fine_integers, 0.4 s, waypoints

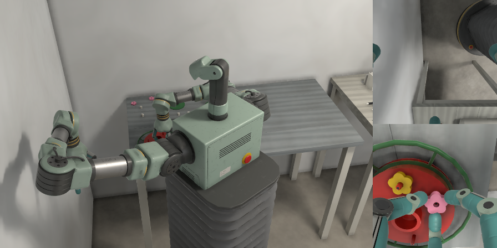R 502 -96 62, -1 0 -100, -43 90 1, 27, tips 0 -20 146, 20 12 146, -19 11 146. L 303 423 317, 0 0 -100, 0 -100 0, 142, tips 0 82 147, 71 -41 147, -71 -41 147. Base. Camera -778 765 1352, 63 -49 -61, -63 -78 -2
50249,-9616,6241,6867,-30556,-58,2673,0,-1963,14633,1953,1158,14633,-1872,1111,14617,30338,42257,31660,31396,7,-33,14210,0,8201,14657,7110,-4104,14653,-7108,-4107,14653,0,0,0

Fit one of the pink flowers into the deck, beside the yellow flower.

50250,-9630,5072,6865,-30564,-63,1191,0,-1657,14547,1485,996,14453,-1371,983,14455,30329,42250,31669,31410,7,-32,14210,0,8201,14657,7110,-4104,14652,-7109,-4107,14652,1,0,1
